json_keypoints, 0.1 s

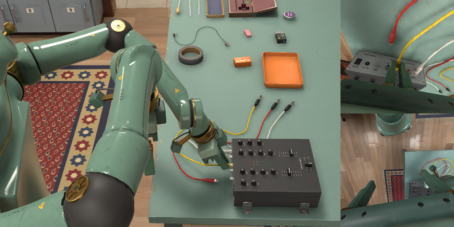R 407 -34 329, 0 0 -100, 0 100 0, 110. L 619 129 54, 44 -9 -89, 19 98 -1, 9. Base. Camera 403 -680 1016, 7 73 -68, 99 -13 -5
{"right": {"points": [406.8, -33.9, 449.4, 407.0, -99.0, 329.4, 407.0, 31.0, 329.3]}, "left": {"points": [566.8, 140.1, 161.3, 622.1, 143.4, 53.9, 616.4, 114.6, 54.1]}, "base": [0.0, 0.0, 0.000]}

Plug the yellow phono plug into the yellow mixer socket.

{"right": {"points": [410.2, -34.7, 448.2, 410.1, -99.7, 328.2, 410.1, 30.3, 328.2]}, "left": {"points": [575.2, 139.5, 160.2, 632.5, 137.5, 54.3, 628.6, 117.9, 54.5]}, "base": [0.2, 0.0, 0.000]}
